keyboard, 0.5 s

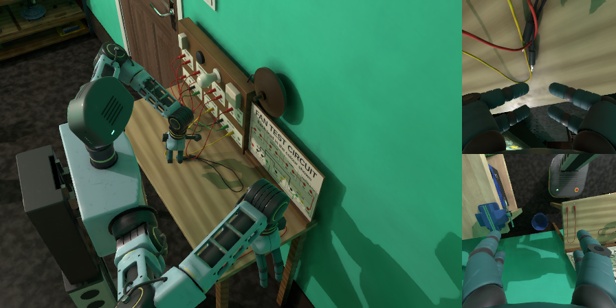R 82 945 479, 0 100 0, -39 0 92, 112, tips 19 -66 131, 19 66 131, -19 66 131, -19 -66 131. L -199 1322 1079, -22 97 7, 15 10 -98, 24, tips 19 20 109, 19 -20 109, -19 -20 109, -19 20 109. Base. Camera 1382, 1 77 63, 100 -2 0

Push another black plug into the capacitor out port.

L> d15 f24 w19
